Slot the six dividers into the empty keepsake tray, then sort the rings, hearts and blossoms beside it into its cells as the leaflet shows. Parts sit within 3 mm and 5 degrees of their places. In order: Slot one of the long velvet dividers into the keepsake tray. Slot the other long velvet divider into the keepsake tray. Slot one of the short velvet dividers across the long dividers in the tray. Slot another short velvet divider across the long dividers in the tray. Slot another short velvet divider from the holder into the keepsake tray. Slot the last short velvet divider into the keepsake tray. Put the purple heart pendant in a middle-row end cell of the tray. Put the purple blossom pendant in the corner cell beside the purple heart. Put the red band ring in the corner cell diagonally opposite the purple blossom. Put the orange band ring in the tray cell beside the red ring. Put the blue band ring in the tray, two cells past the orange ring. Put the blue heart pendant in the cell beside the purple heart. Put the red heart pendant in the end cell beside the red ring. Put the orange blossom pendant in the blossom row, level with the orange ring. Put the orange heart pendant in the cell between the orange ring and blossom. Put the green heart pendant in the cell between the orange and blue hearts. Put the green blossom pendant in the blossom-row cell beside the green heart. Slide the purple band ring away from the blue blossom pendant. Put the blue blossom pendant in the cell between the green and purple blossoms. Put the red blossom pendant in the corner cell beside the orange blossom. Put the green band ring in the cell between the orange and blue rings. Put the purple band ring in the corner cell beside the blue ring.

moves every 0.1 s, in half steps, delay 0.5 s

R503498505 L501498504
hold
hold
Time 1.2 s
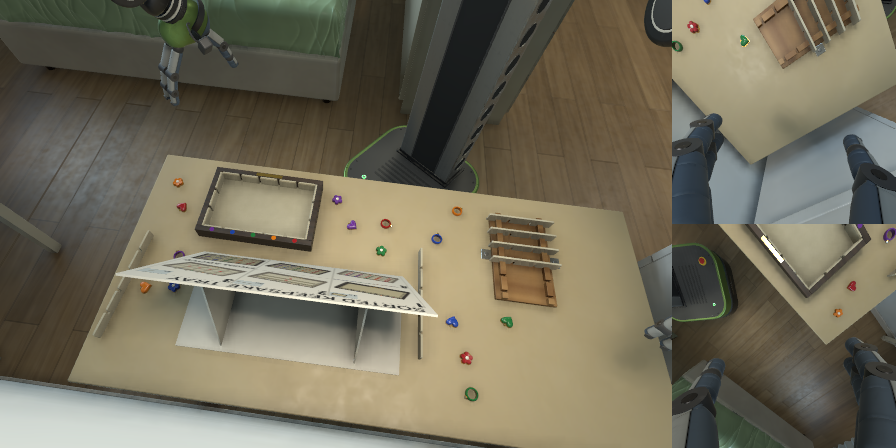C562 R437631402500600500429500430126t500425646i512574647m488574647e481545448 L633631290500600500571500570126t500575645i512426647m488426647e617563364

R501496506
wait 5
R501500504498498500500t500501500i500499500m500499500 L499496504498500500500
R487508499489490505500t500509500i500491500m500491500 L495498512487504499500
R471518499480478509500t500512500i500488500m500488500 L488498526477510499500
R462530515473456508500t500511500i500489500m500489500 L473500558477522497500
R457536537471436509500t500510499i500490499m500490499 L455498587485536497500
R458538557473416508500t500511500i500489500m500489500 L440500613497548497500
R457536570476406512500t500511500i500489500m500489500 L433502625507554496500
R462530581485400514500t500512500i500488500m500488500 L428504632514558497500
R469526596493398516500t500511500i500489500m500489500 L426504632518560496500
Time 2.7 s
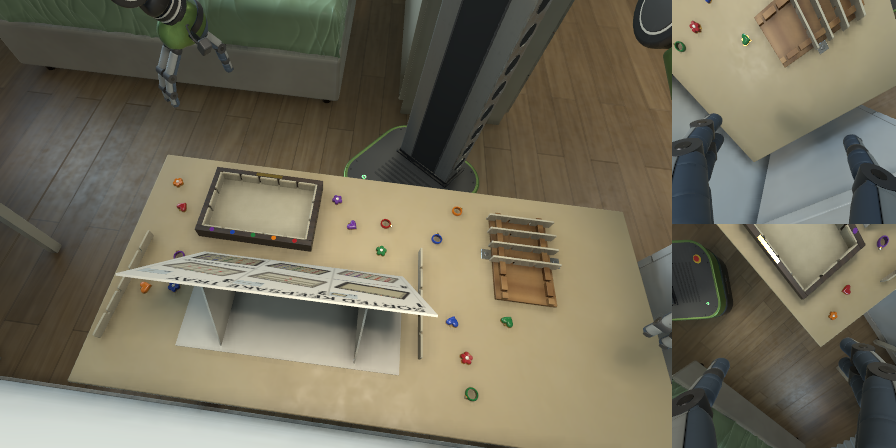C562 R435633401498600495433495426116t500433646i512566647m488566647e481546450 L633632291500600494573504569126t500575645i512426647m488426647e616568369

R478518614508396515500t500511500i500489500m500489500 L428504632516560496500
R483516627518400514500t500511500i500488500m500488500 L430504632512560497500
R487530618522416513500t500512500i500488500m500488500 L430510632508558498500
R490552599521436509500t500512500i500488500m500488500 L432518629504556499500
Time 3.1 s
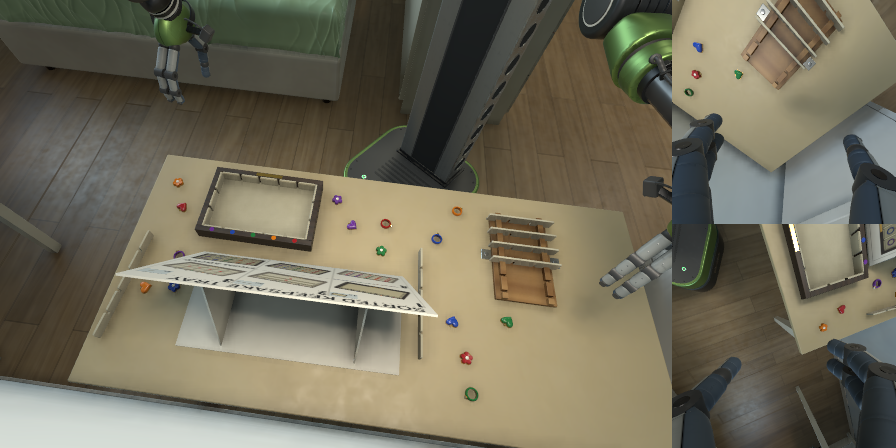C562 R427640409500597477473478406090t500446646i512553647m488553647e485559460 L623632309500599489588506548126t500575645i512426647m488426647e612581393

R498562560516462507500t500512500i500488500m500488500 L443540608502548500500
R501558531509482504500t500513500i500488500m500488500 L457558580500536502500
R504536507t500504499i500497499m500497499 L476564545500522502500
Rt500513496i500490497m500490497 L490554519
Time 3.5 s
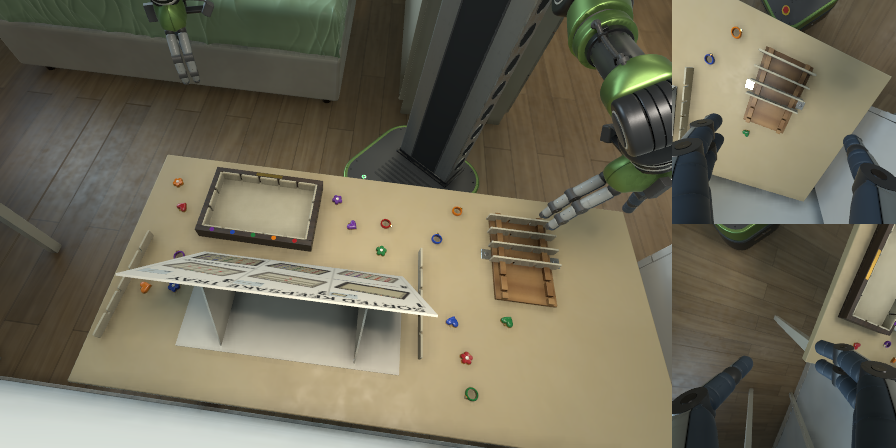C562 R422644427506598480536479409064t500459646i512540647m488540647e494571473 L610632332500600498599500513126t500575645i512426647m488426647e611586415

R502502500t500503500i500498500m500498500 L499534506
Rt500512497i500491498m500491498
Rt500499501i500500501m500500501
Rt500505499i500496499m500496499
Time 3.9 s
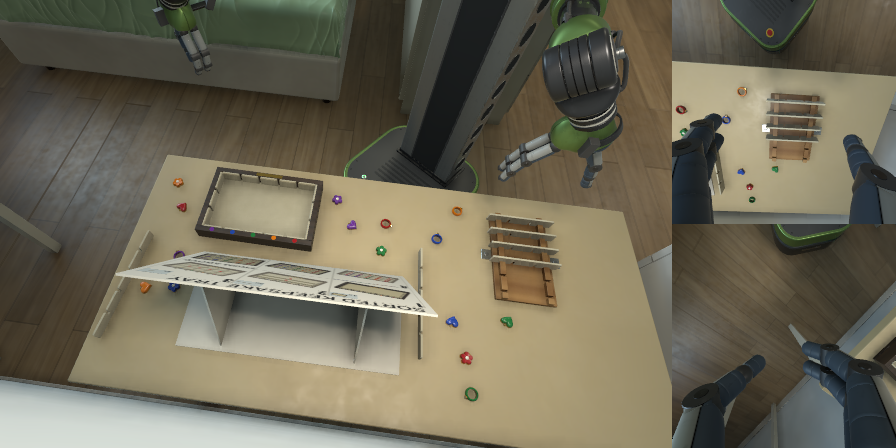C562 R421653441507599492562489422036t500473646i512526647m488526647e497574478 L600638352501600499598499482126t500575645i512426647m488426647e617586434

Rt500512495i500490497m500490497
Rt500501500i500499500m500499500
Rt500494503i500503502m500503502
R502498500
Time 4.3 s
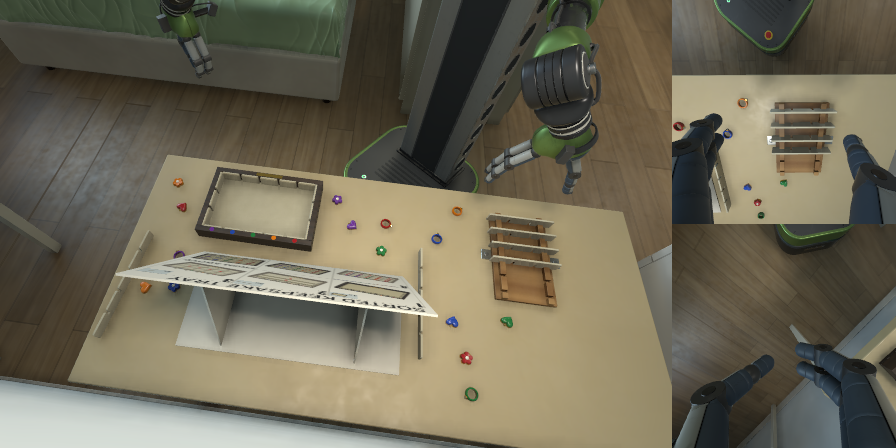C562 R421656441506600492562490422021t500481644i512520646m488520646e497574478 L598646354500600500598500478126t500575645i512426647m488426647e619586437

Rt500493502
R502496501
Rt500499500
R502498501
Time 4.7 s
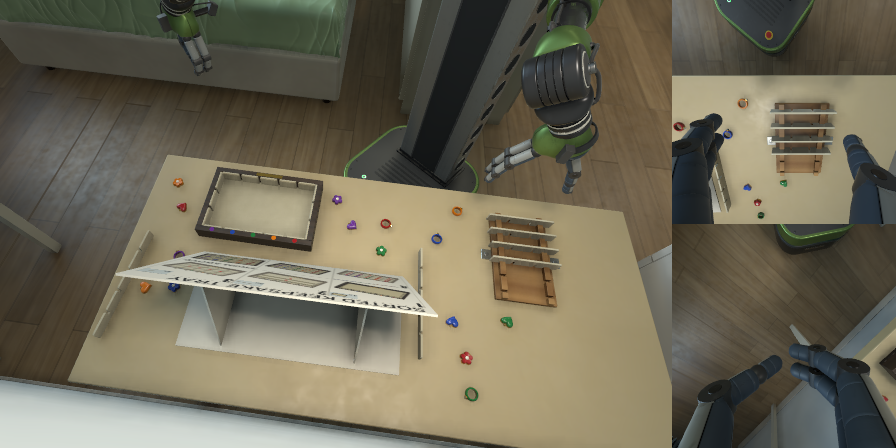C562 R421656441506600492562490422005t500490641i512513644m488513644e497574478 L598646355500600499598500478126t500575645i512426647m488426647e619586437

hold
hold
B502498503
B507493511
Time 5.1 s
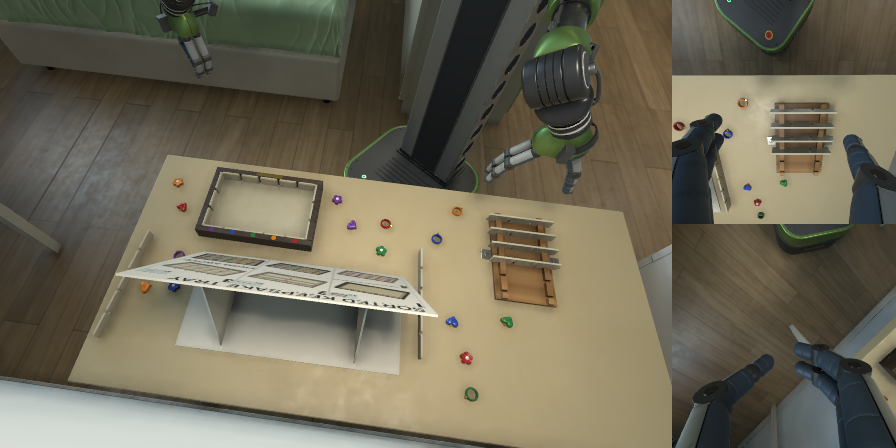C562 R421656441506600492562490422021t500480646i512519647m488519647e498574478 L598646355500600500598500478126t500575645i512426647m488426647e619586437

B515486522
B523479534
B531473545
B538467555
L496500499 B544463563
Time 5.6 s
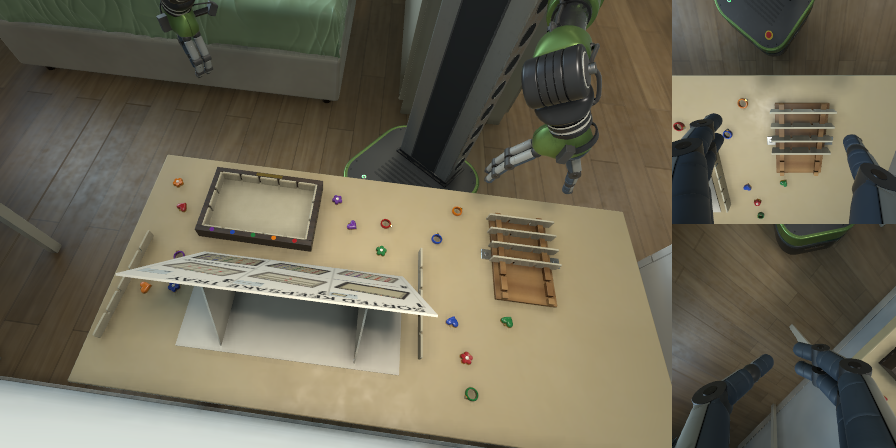C562 R421655441506600492562490422021t500480646i512519647m488519647e497575478 L599646355500600499598500478126t500575645i512426647m488426647e618586437

B548460569
B550458573
B552457575
B552457575
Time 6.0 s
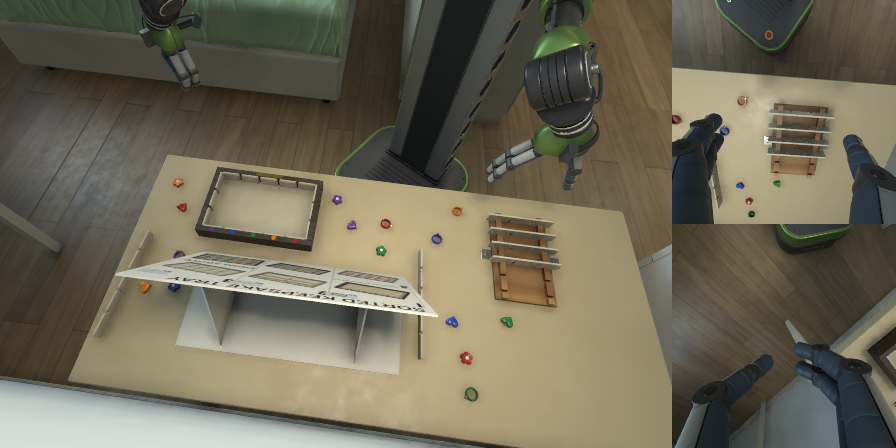C562 R414655424506600493569490428021t500480646i512519647m488519647e485574469 L599645356500600499599500488126t500575645i512426647m488426647e610586439

B551458573
B548460569
B543463563
B537468555
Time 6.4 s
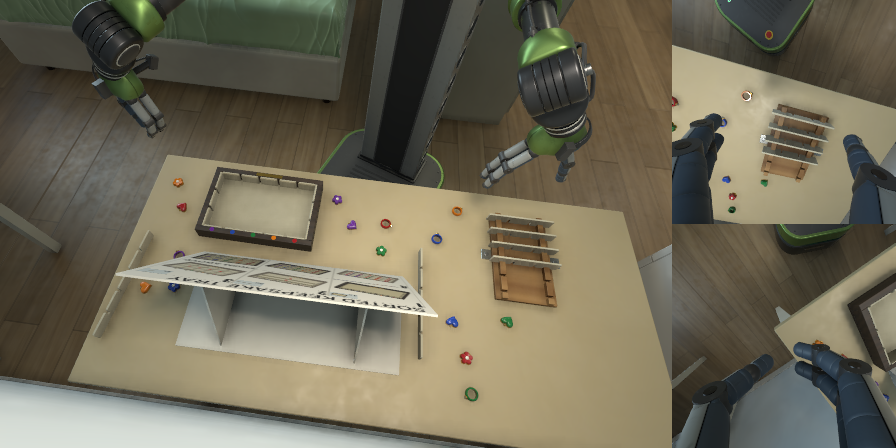C562 R401655387508599494582490444021t500480646i512519647m488519647e464574445 L596645356500600500600500508126t500575645i512426647m488426647e592586440

B531473546
B524479536
B516485524
B508493512
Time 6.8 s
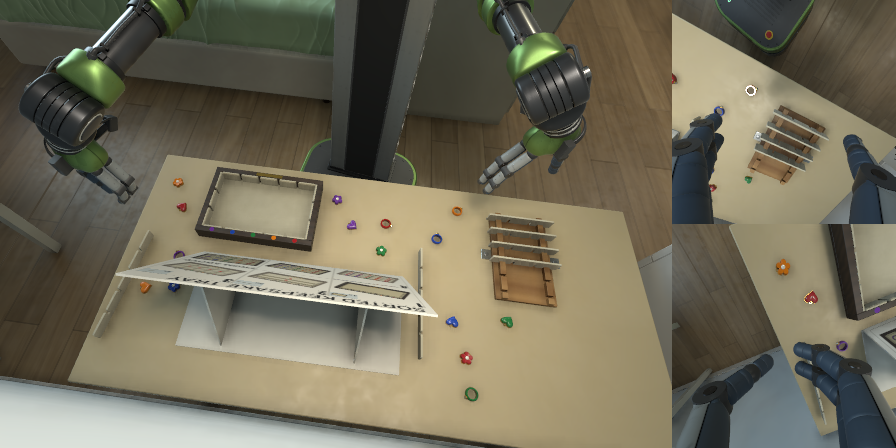C562 R398656345509599496592490463021t500480646i512519647m488519647e446574415 L595645357501600500596500529126t500575645i512426647m488426647e572586438

hold
hold
hold
hold
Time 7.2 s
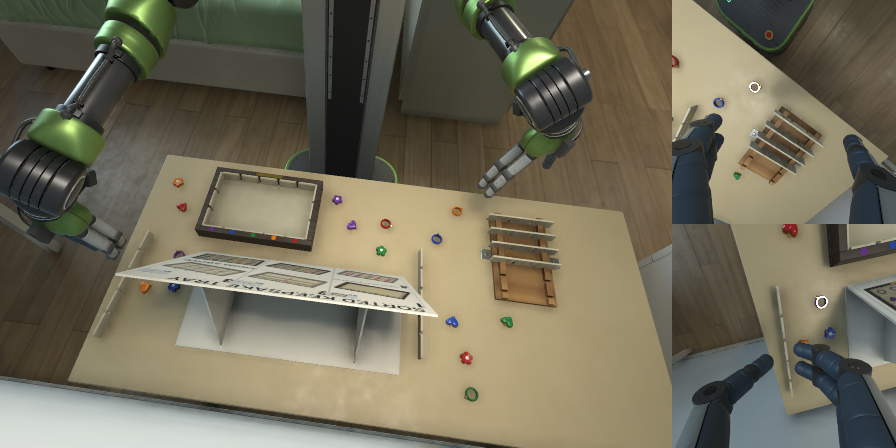C562 R400656317510599498597490476021t500480646i512519647m488519647e439575395 L594646358501600500591500542126t500575645i512426647m488426647e560586435

hold
hold
hold
hold
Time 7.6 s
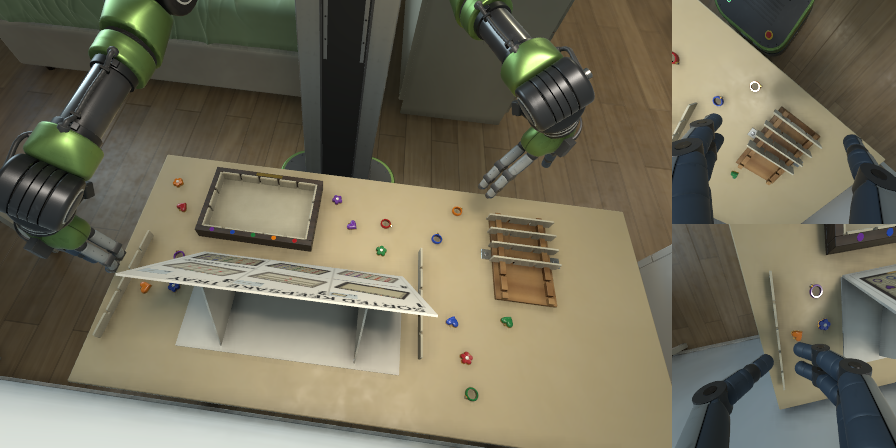C562 R402655314510600498597490478021t500480646i512519647m488519647e438575391 L594645358500600500590500544126t500575645i512426647m488426647e558586435

hold
R501500504 L500502502
R500512502e499512496 L500512502e501514498
R500530500e499528496 L500530500e501532498
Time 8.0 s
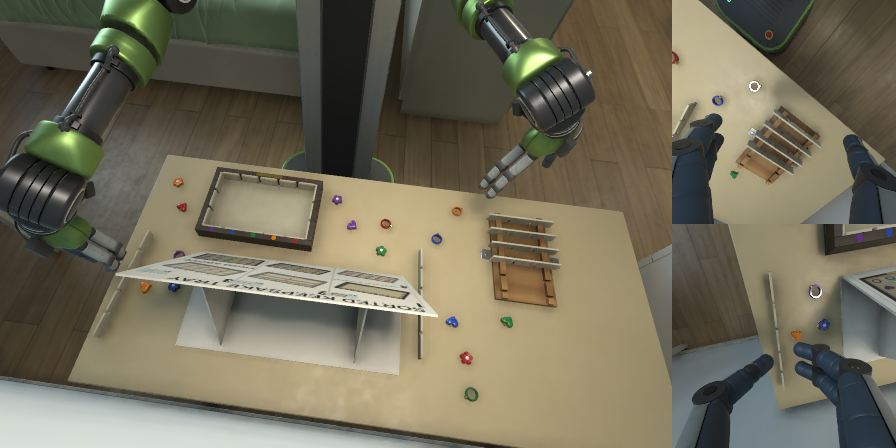C562 R402656314510600498597490478021t500480646i512519647m488519647e438574391 L594646358500600500590500544126t500575645i512426647m488426647e558586434

R500544500e499544496 L500544500e501546498
R500546500e500550498 L500548500e501550498
R500538502e500544498 L500540502e500544498
R500522502e500528500 L501524504e500528500
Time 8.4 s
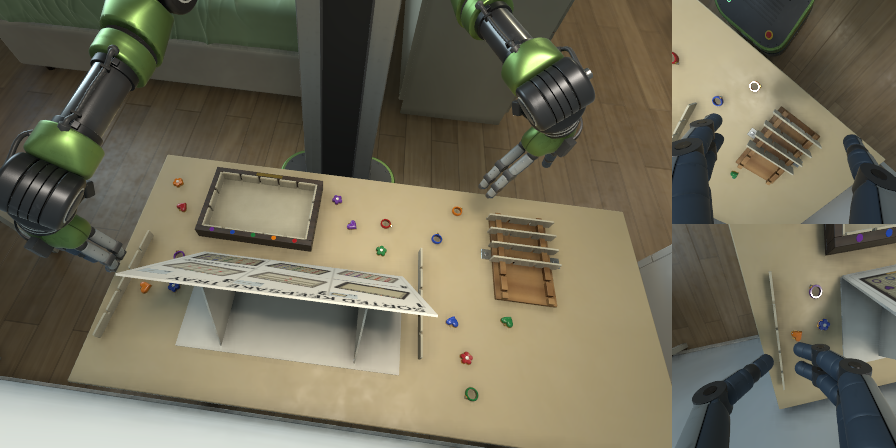C562 R402655314510600498597490478021t500480646i512519647m488519647e438575391 L594646358500600500590500544126t500575645i512426647m488426647e558586434

hold
hold
hold
R500500502
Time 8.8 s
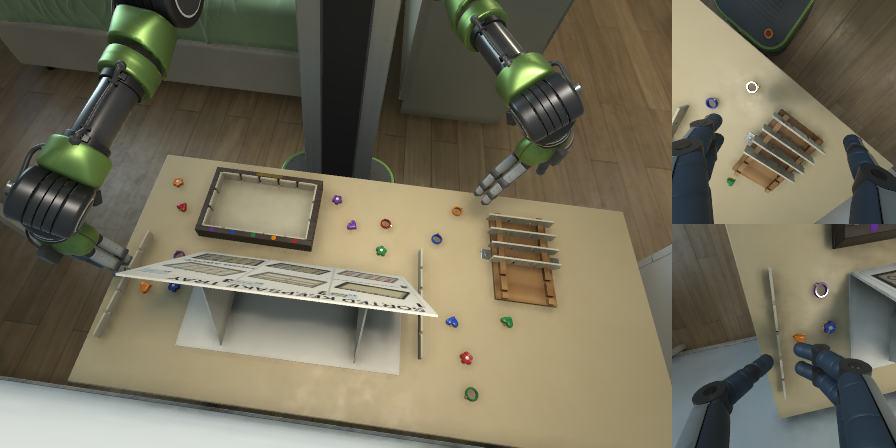C562 R402662314510600498597490478021t500480646i512519647m488519647e438581391 L594652357500600500590500544126t500575645i512426647m488426647e558592434

hold
R500500502
R495512505
R490528509500502500500
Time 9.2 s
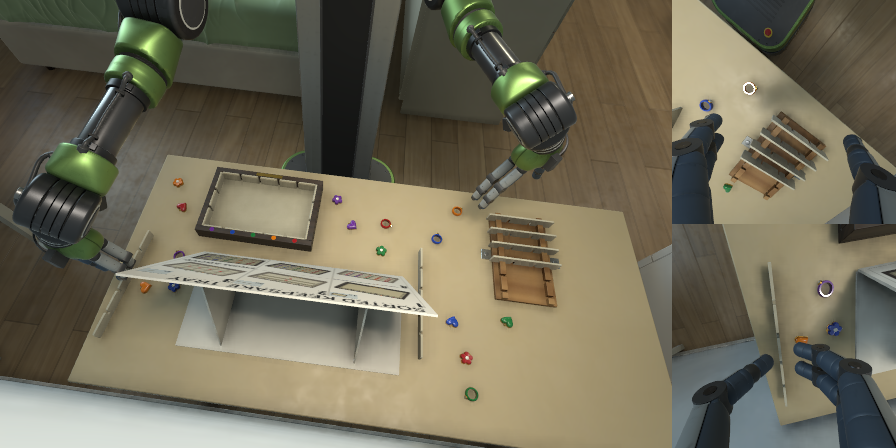C562 R402665314510600498597490478021t500480646i512519647m488519647e438585391 L594655358500600500590500544126t500575645i512426647m488426647e558596434

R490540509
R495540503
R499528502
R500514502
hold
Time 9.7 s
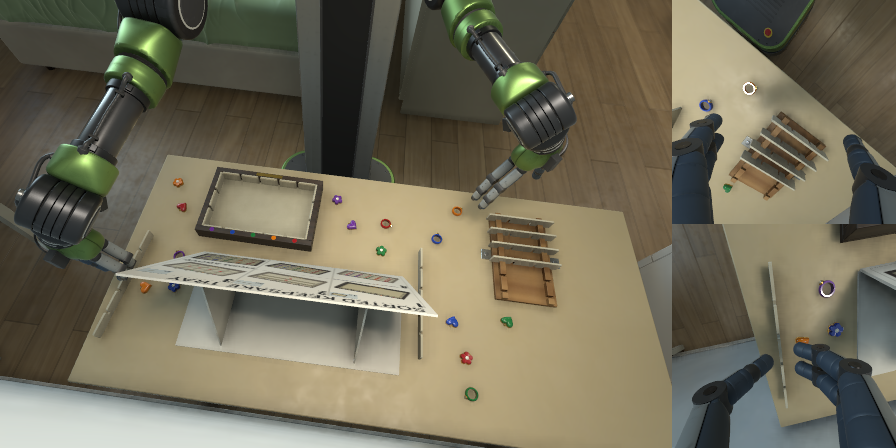C562 R401667314510600498597490478022t500480646i512519647m488519647e438584391 L594656358500600500590500544126t500575645i512426647m488426647e558596434

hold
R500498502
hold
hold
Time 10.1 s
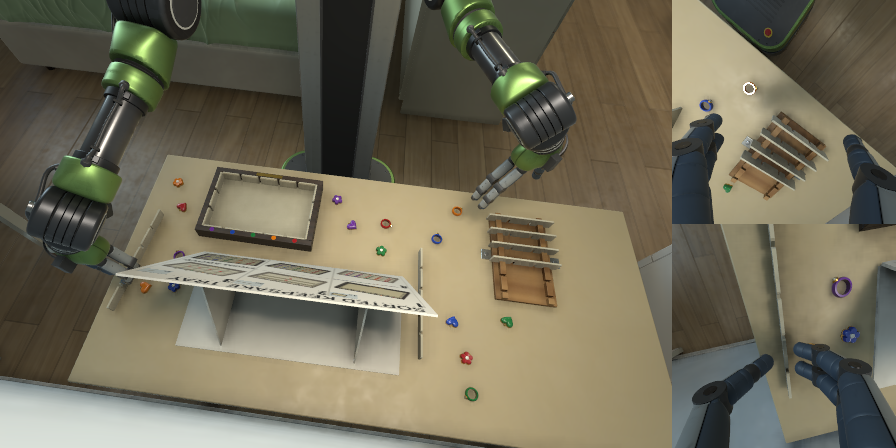C562 R400673315510599498597490477022t500480646i512519647m488519647e436583388 L594656358500600500590500544126t500575645i512426647m488426647e558596434

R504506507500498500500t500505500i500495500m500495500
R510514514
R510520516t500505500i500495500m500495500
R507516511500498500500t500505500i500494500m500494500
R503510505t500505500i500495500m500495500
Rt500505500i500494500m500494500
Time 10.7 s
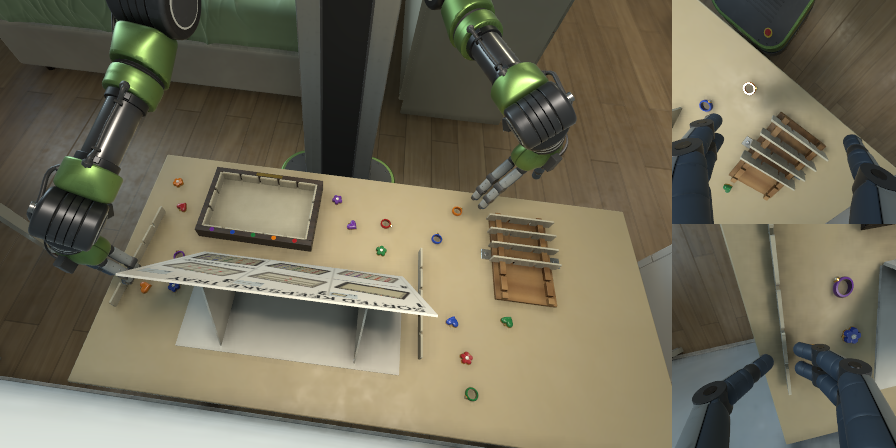C562 R400673315510600498597490477022t500480646i512519647m488519647e436583388 L594656358500600500590500544126t500575645i512426647m488426647e558596434

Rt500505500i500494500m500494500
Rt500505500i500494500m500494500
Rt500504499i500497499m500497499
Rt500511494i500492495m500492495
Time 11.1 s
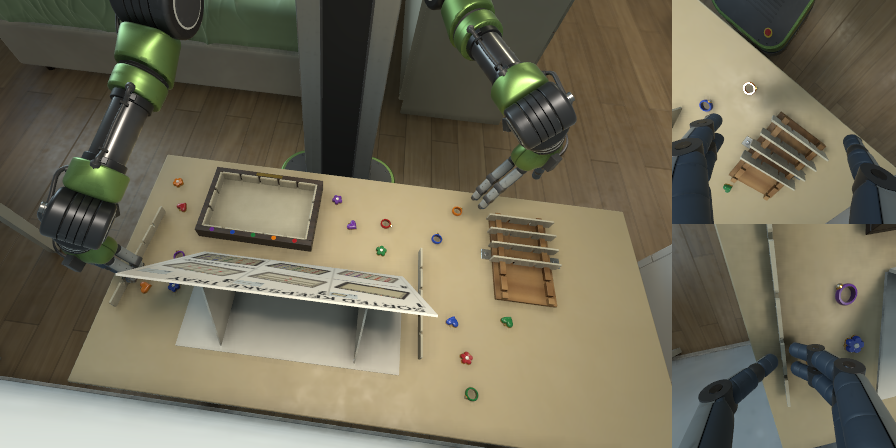C562 R401676316510600498597490478011t500486646i512514647m488514647e437583389 L594656358500600500590500544126t500575645i512426647m488426647e558596434

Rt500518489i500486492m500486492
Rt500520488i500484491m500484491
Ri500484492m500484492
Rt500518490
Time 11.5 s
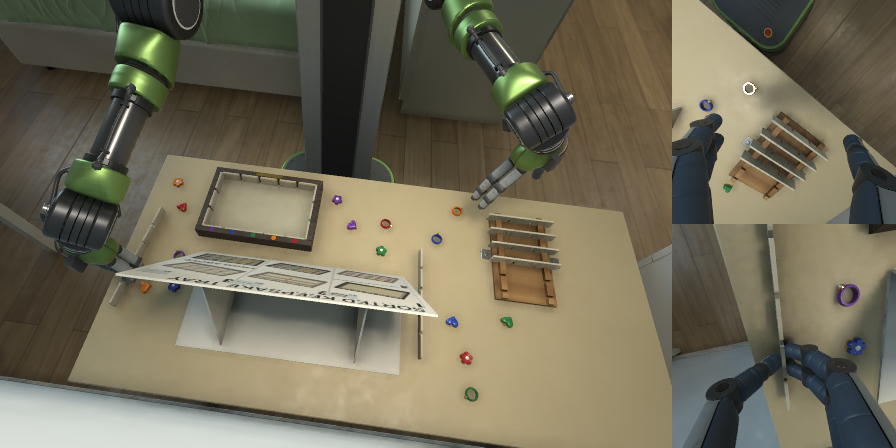C562 R401677316510600498597490479001t500490646i512508648m488508648e437583389 L594656358500600500590500544126t500575645i512426647m488426647e558596434

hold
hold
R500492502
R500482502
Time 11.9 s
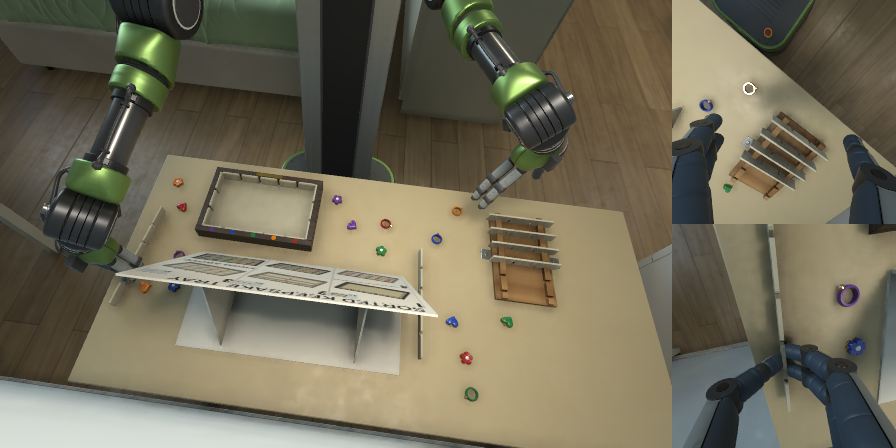C562 R401677316510600498597490479000t500492644i512507646m488507646e437583389 L594656358500600500590500544126t500575645i512426647m488426647e558596434

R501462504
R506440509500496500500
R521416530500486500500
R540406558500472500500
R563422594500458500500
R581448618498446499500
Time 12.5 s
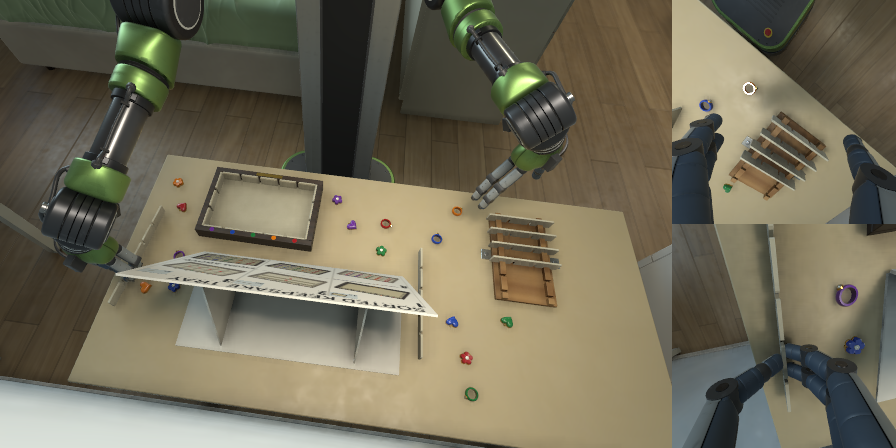C562 R401676316510600498597490479000t500492644i512507646m488507646e437584389 L594656358500600500590500544126t500575645i512426647m488426647e558596434

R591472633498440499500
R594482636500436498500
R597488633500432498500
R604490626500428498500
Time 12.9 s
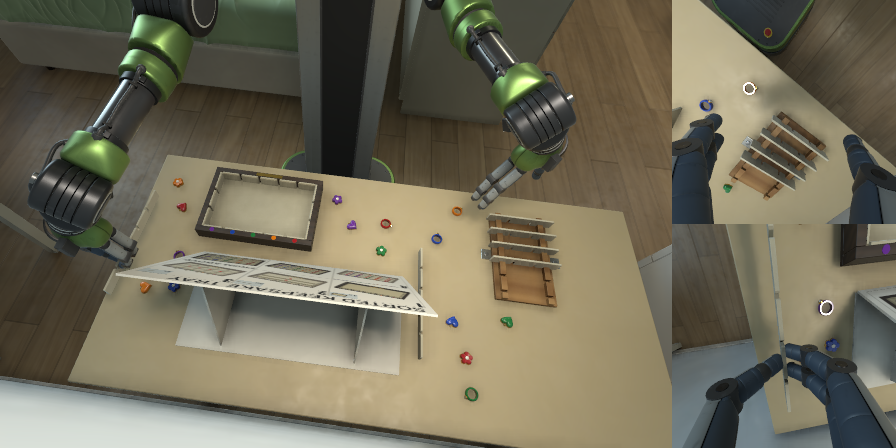C562 R405663320510600499599490486000t500492644i512507646m488507646e441590400 L594656358500600500590500544126t500575645i512426647m488426647e558596434

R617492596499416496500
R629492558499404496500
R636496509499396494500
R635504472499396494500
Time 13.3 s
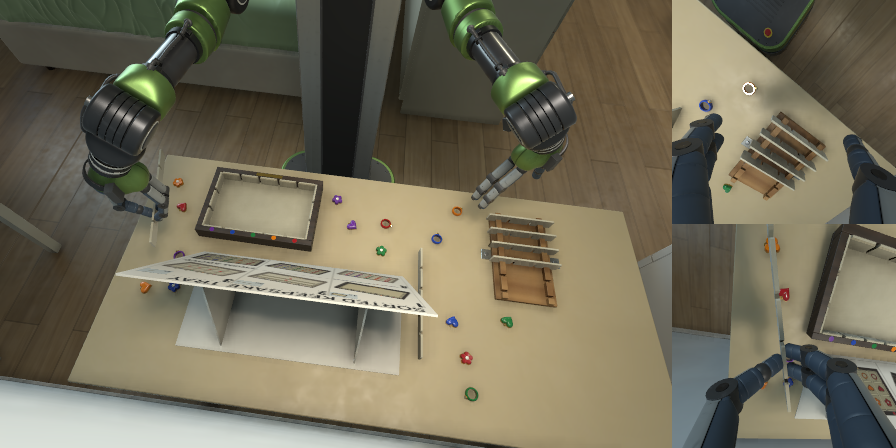C562 R420656342510600501597490520000t500492644i512507646m488507646e450597430 L594656358500600500590500544126t500575645i512426647m488426647e558596434

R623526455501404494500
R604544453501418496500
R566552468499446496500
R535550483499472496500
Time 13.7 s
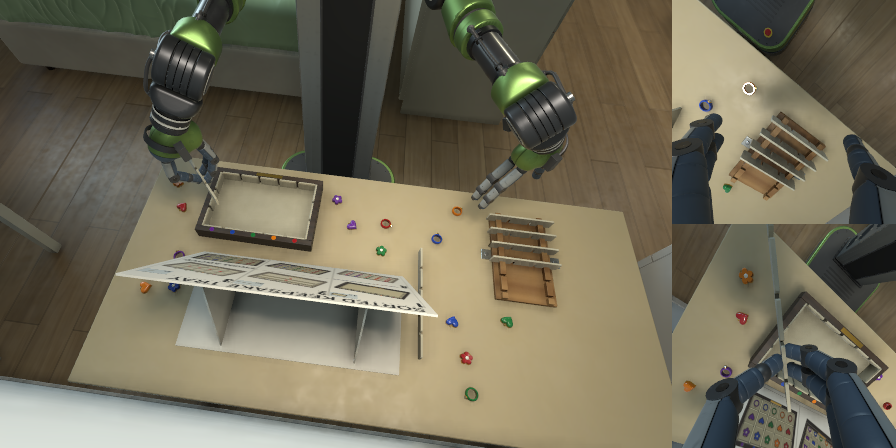C562 R440654360509599505576490564000t500492644i512507646m488507646e452595454 L594656358500600500590500544126t500575645i512426647m488426647e558596434

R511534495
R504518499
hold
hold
